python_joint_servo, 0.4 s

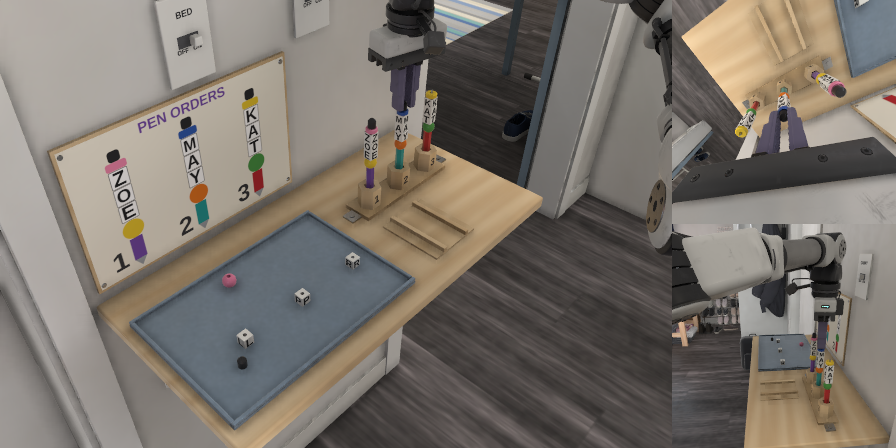R joints 61 111 -79 105 -67 94 62, 699 -37 173, 0 0 -100, 26 96 0, 12. Torso joints 558. Camera 170 684 670, 52 -56 -65, -73 -68 -1
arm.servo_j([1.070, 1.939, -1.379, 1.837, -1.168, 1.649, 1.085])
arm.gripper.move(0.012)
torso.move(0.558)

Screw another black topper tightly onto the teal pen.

arm.servo_j([1.074, 1.962, -1.402, 1.837, -1.152, 1.624, 2.027])
arm.gripper.move(0.002)
